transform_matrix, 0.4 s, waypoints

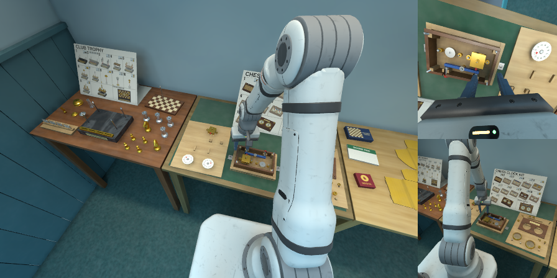R 495 121 89, 0 0 -100, -27 96 0, 44. Base. Camera -3 166 764, 60 13 -79, 21 -98 0
matrix: -0.964 -0.267 -0.002 0.495 -0.267 0.964 -0.002 0.121 0.003 -0.001 -1.000 0.089; gripper: 0.044
base: 0.000 0.000 0.000

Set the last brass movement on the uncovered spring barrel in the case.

matrix: -0.528 -0.850 -0.004 0.529 -0.850 0.528 -0.002 0.167 0.004 0.002 -1.000 0.090
